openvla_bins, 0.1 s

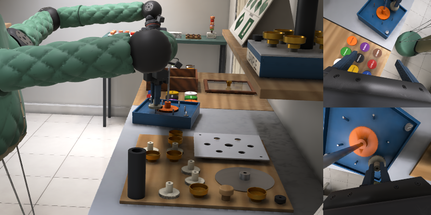R -23 -27 1784, -3 96 27, 45 25 -86, 17. L -29 -226 2069, 7 97 -22, -98 2 -19, 110. Base. Camera 547, 3 -96 -27

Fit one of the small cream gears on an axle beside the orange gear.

128 130 128 128 128 128 0 128 128 128 128 128 128 255 128 128 128
